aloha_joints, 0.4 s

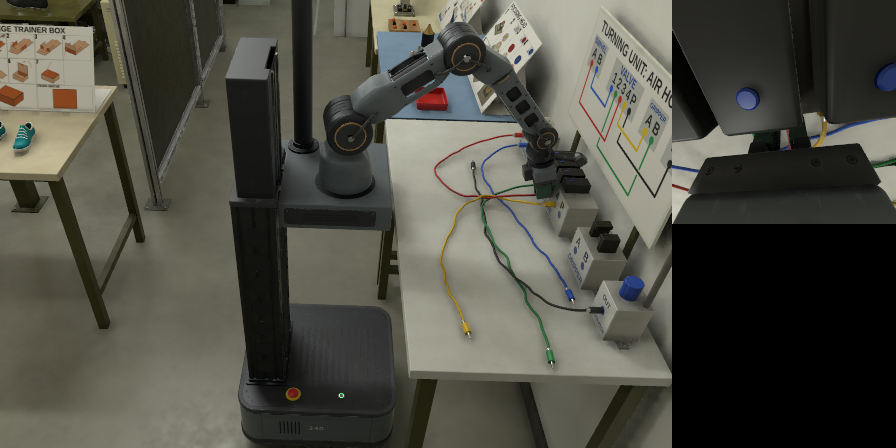R joints -7 47 93 -4 25 10, 608 64 910, 28 1 -96, 1 -100 0, 14. Torso joints 568. Base. Camera 38 -1249 1843, 0 77 -63, 100 2 3
[-0.126, 0.812, 1.616, -0.068, 0.435, 0.174, 0.14, 0.568, 0.000, 0.000, 0.000]

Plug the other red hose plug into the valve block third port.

[-0.127, 0.809, 1.620, -0.071, 0.434, 0.178, 0.30, 0.568, 0.000, 0.000, 0.000]
